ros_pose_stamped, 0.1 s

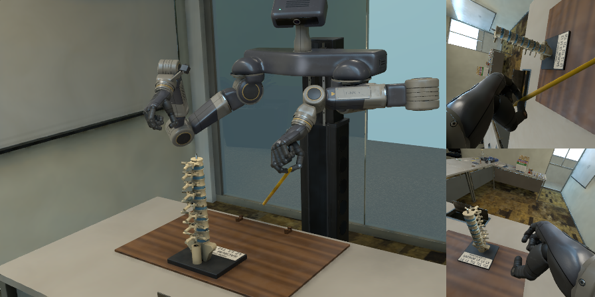R 532 -209 371, 9 42 -90, 99 -8 6, 20, tips 17 23 107, 17 71 107, 6 44 74, -10 40 66, -21 39 60. L 475 210 276, 29 37 -88, -79 61 0, 0, tips 17 -36 106, 19 -54 108, 6 -45 63, -10 -42 56, -22 -42 51. Base. Camera 1765 1023 780, -75 -61 -27, -62 78 -6
right_pose: {position: {x: 0.5320, y: -0.2092, z: 0.3713}, orientation: {x: -0.713, y: -0.666, z: -0.180, w: 0.126}}
right_gripper: {position: 0.0198}
right_thumb: {thumb_x: 0.0167, thumb_y: 0.0226, thumb_z: 0.1067}
right_index: {index_x: 0.0171, index_y: 0.0711, index_z: 0.1073}
right_middle: {middle_x: 0.0063, middle_y: 0.0437, middle_z: 0.0739}
right_ring: {ring_x: -0.0098, ring_y: 0.0403, ring_z: 0.0660}
right_little: {little_x: -0.0215, little_y: 0.0389, little_z: 0.0599}
left_pose: {position: {x: 0.4750, y: 0.2103, z: 0.2758}, orientation: {x: -0.428, y: 0.871, z: 0.106, w: 0.216}}
left_gripper: {position: 0.0000}
left_thumb: {thumb_x: 0.0174, thumb_y: -0.0363, thumb_z: 0.1057}
left_index: {index_x: 0.0189, index_y: -0.0538, index_z: 0.1082}
left_middle: {middle_x: 0.0061, middle_y: -0.0451, middle_z: 0.0628}
left_ring: {ring_x: -0.0105, ring_y: -0.0422, ring_z: 0.0560}
left_little: {little_x: -0.0219, little_y: -0.0416, little_z: 0.0513}
base: {forward: 0.0000, left: 0.0000, turn_left: 0.000}

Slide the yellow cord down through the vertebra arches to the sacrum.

right_pose: {position: {x: 0.5319, y: -0.2094, z: 0.3712}, orientation: {x: -0.713, y: -0.666, z: -0.180, w: 0.126}}
right_gripper: {position: 0.0200}
right_thumb: {thumb_x: 0.0168, thumb_y: 0.0225, thumb_z: 0.1067}
right_index: {index_x: 0.0171, index_y: 0.0713, index_z: 0.1074}
right_middle: {middle_x: 0.0063, middle_y: 0.0438, middle_z: 0.0741}
right_ring: {ring_x: -0.0098, ring_y: 0.0405, ring_z: 0.0659}
right_little: {little_x: -0.0213, little_y: 0.0389, little_z: 0.0599}
left_pose: {position: {x: 0.4828, y: 0.2026, z: 0.2906}, orientation: {x: -0.357, y: 0.897, z: 0.094, w: 0.244}}
left_gripper: {position: 0.0001}
left_thumb: {thumb_x: 0.0211, thumb_y: -0.0556, thumb_z: 0.0933}
left_index: {index_x: 0.0231, index_y: -0.0349, index_z: 0.0944}
left_middle: {middle_x: 0.0061, middle_y: -0.0444, middle_z: 0.0627}
left_ring: {ring_x: -0.0107, ring_y: -0.0424, ring_z: 0.0557}
left_little: {little_x: -0.0213, little_y: -0.0407, little_z: 0.0514}
base: {forward: -0.0002, left: -0.0002, turn_left: 0.000}
